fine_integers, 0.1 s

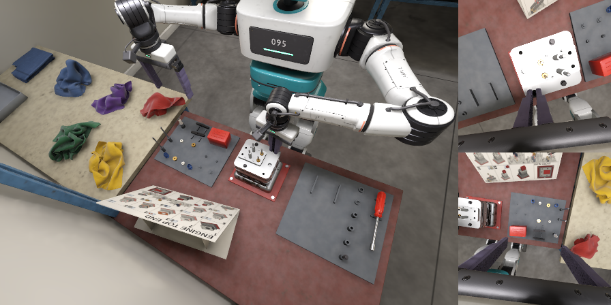R 383 -286 358, 0 0 -100, 0 -100 0, 128. L 365 89 167, 0 -1 -100, -17 -99 1, 9. Base. Camera 724 209 866, -35 -34 -88, -47 87 -15
38283,-28568,35843,-31401,-1,-12,12800,36483,8889,16728,31241,-2665,-12,896,0,0,0

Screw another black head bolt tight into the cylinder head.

38265,-28529,35853,-31405,0,-11,12800,36510,9049,16735,31230,-3765,-9,2396,6,3,1
